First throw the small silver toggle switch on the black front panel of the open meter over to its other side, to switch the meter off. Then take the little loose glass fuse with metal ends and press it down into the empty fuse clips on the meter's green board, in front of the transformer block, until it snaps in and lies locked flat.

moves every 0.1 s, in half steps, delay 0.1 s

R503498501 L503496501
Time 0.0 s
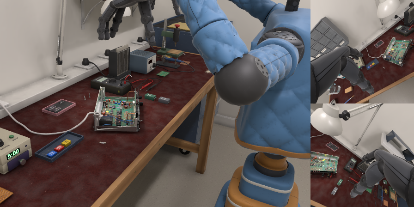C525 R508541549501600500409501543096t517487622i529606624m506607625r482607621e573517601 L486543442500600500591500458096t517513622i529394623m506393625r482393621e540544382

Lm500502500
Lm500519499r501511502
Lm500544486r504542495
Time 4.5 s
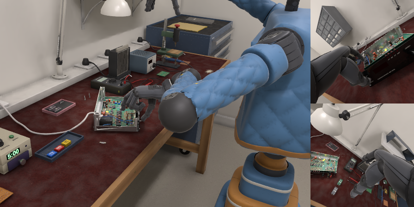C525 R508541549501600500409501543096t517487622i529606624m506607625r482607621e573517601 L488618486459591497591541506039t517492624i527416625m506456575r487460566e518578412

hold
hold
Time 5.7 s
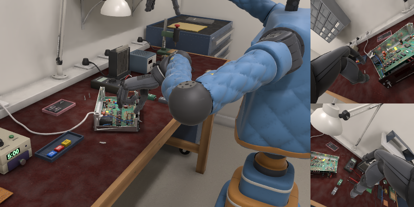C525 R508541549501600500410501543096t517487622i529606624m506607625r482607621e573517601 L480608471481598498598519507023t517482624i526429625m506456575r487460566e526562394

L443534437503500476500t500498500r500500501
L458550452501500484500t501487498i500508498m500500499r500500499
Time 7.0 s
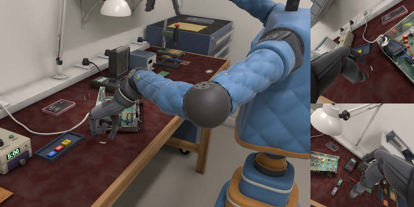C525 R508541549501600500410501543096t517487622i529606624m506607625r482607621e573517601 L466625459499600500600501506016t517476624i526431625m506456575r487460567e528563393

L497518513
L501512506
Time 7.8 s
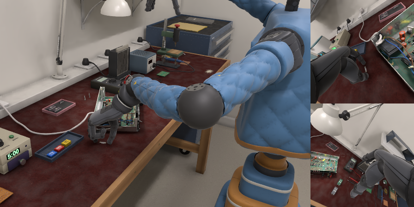C525 R508541549501600500409501543096t517487622i529606624m506607625r482607621e573517601 L465630461500600500600500507016t517476624i526431625m506456575r487460567e526565395

L503492501500496500500t500495500
Lt500496500i500504500
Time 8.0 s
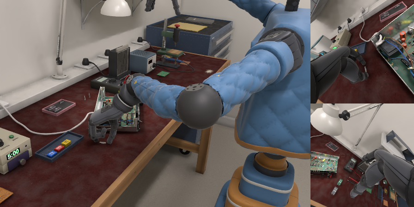C525 R508541549501600500410501543096t517487622i529606624m506607625r482607621e573517601 L465630462500600500600500509011t517473624i525433625m506456575r487460567e526565395

Lt500496500i500504500
Lt500496500i500504500
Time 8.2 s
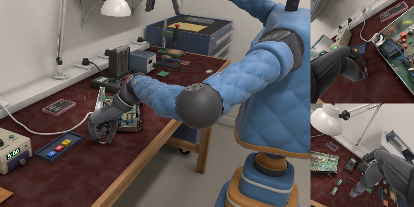C525 R508541549501600500410501543096t517487622i529606624m506607625r482607621e573517601 L465630461500600500600500510008t517470624i525436625m506456575r487460567e526565395

Lt500496500i500504500
Lt500496500i500504500
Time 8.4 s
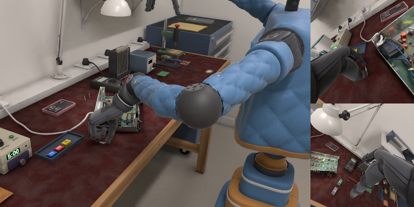C525 R508541549501600500409501543096t517487622i529606624m506607625r482607621e573517601 L465630461500600500600500510004t517468624i525438625m506456575r487460567e526565395

Lt500496500i500504500
Lt500496500i500504500
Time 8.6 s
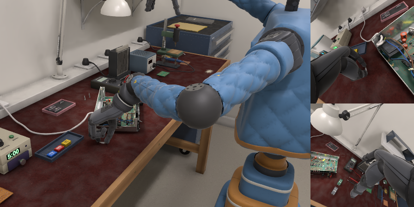C525 R508541549501600500409501543096t517487622i529606624m506607625r482607621e573517601 L465630461500600500600500510001t517466624i525441625m506456575r487460567e526565395

Lt500495500i500505500
Lt500495500i500505500
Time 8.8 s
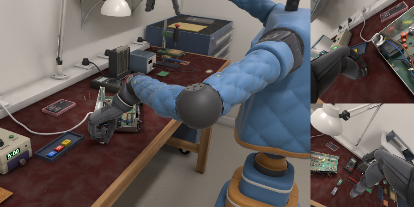C525 R508541549501600500409501543096t517487622i529606624m506607625r482607621e573517601 L465630461500600500600500510000t517463624i524443625m506456575r487460567e526565395

Lt500495500i500505500
Lt500499499i500502499
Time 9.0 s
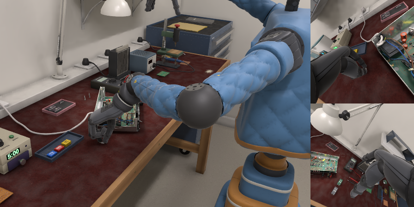C525 R508541549501600500409501543096t517487622i529606624m506607625r482607621e573517601 L465629461500600500600500510000t517460624i524445625m506456575r487460567e526565395

Lt501495498i500505498m500500498r500500498
Li500506497m500500497r500500497
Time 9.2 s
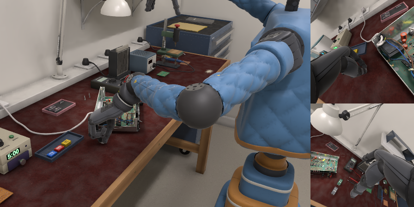C525 R508541549501600500410501543096t517487622i529606624m506607625r482607621e573517601 L465629461500600500600500510000t517461624i524446625m506456575r487460567e526565395

Lt501494498m500500497r500500497
Lm500500497r500500497
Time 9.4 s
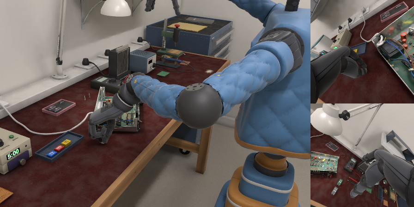C525 R508541549501600500410501543096t517487622i529606624m506607625r482607621e573517601 L465630461500600500600500510000t517461624i524446625m506456572r487460564e526565395

Lm500500497r500500497
L503496501m500500497r500500497
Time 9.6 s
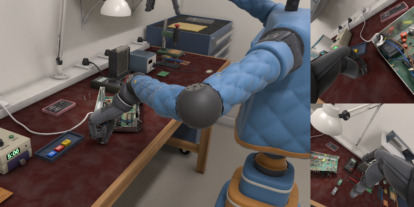C525 R508541549501600500409501543096t517487622i529606624m506607625r482607621e573517601 L465630461500600500600500510000t517461623i524446625m506456570r487460562e526565395

L504492503
L504488503m500500497r500499497
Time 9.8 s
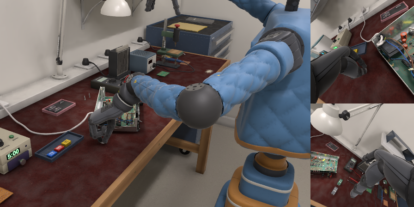C525 R508541549501600500409501543096t517487622i529606624m506607625r482607621e573517601 L465629461500600500600500510000t517461624i524446625m506456569r487460561e526565395

L505480504501498502500
L505472509503498501500
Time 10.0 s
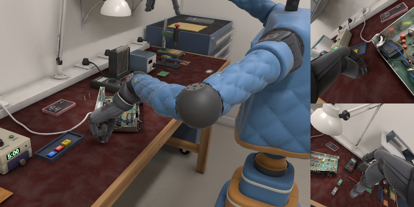C525 R508541549501600500409501543096t517487622i529606624m506607625r482607621e573517601 L465628462500600500599500510000t517461624i524446625m506456567r487459559e526564395

L505466515505498502500m500500498r500499499
L509462522508496503500
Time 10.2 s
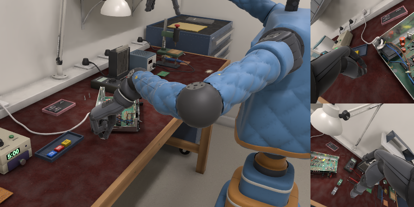C525 R508541549501600500409501543096t517487622i529606624m506607625r482607621e573517601 L466624463499600502599500511000t517461624i524446625m506456566r487459558e526564395

L514462531513494503500
L516464539514492502500
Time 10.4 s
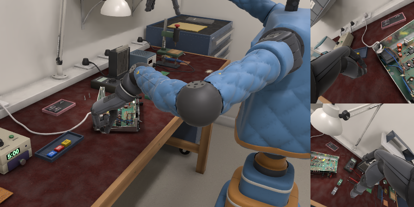C525 R508541549501600500409501543096t517487622i529606624m506607625r482607621e573517601 L467620467498600507599501513000t517461624i524446625m506456565r487458558e526563395

L517472543517490503500
L517484543520490503500
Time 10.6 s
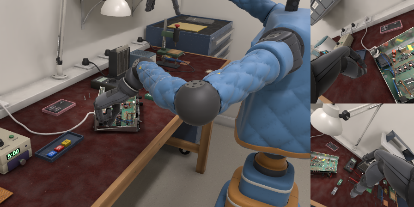C525 R508541549501600500410501543096t517487622i529606624m506607625r482607621e573517601 L468618470498599511599501516000t517461624i524446625m506456565r487458558e525563396

L516494539517490503500
L515502533514492502500
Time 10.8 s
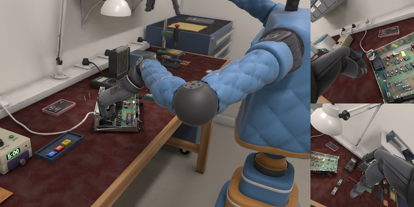C525 R508541549501600500410501543096t517487622i529606624m506607625r482607621e573517601 L470617476496598520598500521000t517461624i524446625m506456565r487458558e524565397

L511506521510494502500
L508508512505496502500
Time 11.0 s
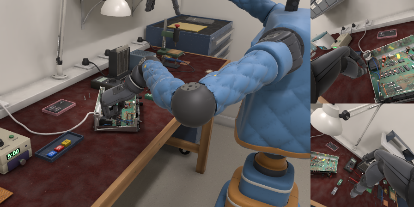C525 R508541549501600500410501543096t517487622i529606624m506607625r482607621e573517601 L471618479494597524597500523000t517461624i524446625m506456565r487458558e523566398

L505506506504498503500
L505502504503500501500
